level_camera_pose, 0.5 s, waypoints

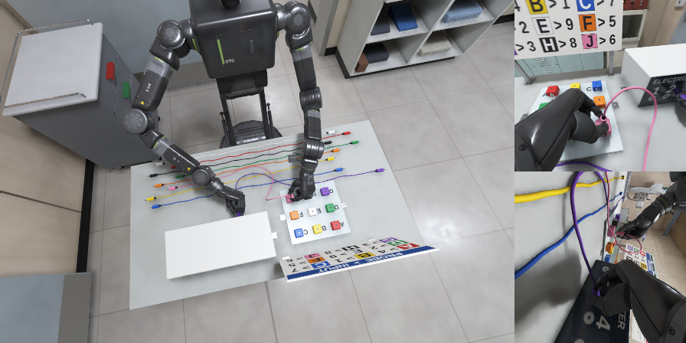R -120 955 181, 16 54 -82, 98 0 19, 1, tips 17 35 124, 19 58 126, 7 45 62, -10 43 56, -22 41 51. L 101 944 254, -51 84 -20, -36 1 93, 1, tips 16 -36 124, 16 -59 125, 7 -45 62, -10 -43 56, -22 -42 51. Base. Camera 1003, -4 93 36, 100 5 0
R470739295516554418598500519001t500500500i500500500m500500500r500500500l500500500 L525736313449584480464501593001t500500500i500500500m500500500r500500500l500500500 B500500500

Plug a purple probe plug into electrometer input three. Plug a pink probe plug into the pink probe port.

R470738292516554418598500519000t503539479i505463477m500499501r500499500l501499501 L525740314449584481464500593000t504461479i508537478m500500501r499500500 B500499500
